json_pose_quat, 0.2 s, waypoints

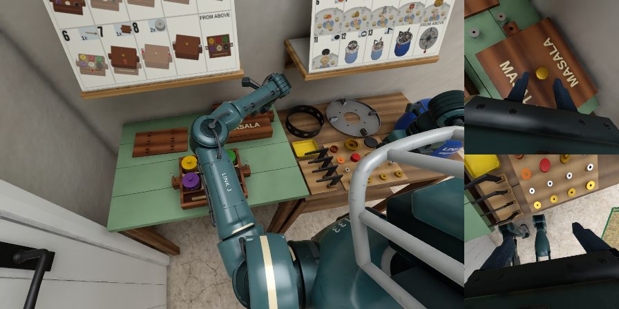R 320 -201 153, 0 0 -100, 0 -100 0, 110. L 623 192 88, 35 44 -83, 78 -62 0, 46. Base. Camera 33 263 686, 54 -1 -84, -6 -100 -3
{"right": {"position": [0.320, -0.201, 0.153], "rotation": [0.000, -1.000, 0.000, 0.000], "gripper": 0.110}, "left": {"position": [0.623, 0.192, 0.088], "rotation": [0.129, -0.862, -0.414, -0.263], "gripper": 0.046}, "base": [0.000, 0.000, 0.000]}

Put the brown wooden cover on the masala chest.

{"left": {"position": [0.628, 0.198, 0.078]}}
